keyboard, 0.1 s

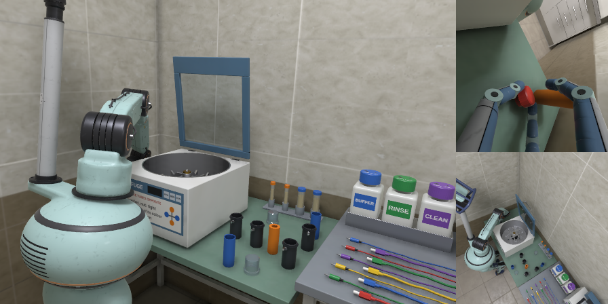R -495 542 1308, -39 58 -72, -90 -41 16, 43, tips 0 -24 151, 30 17 147, -26 16 151. Base. Camera 1296, 1 24 97, 100 -4 0

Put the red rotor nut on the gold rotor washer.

> d1 f1 w1 k4 j3 x15
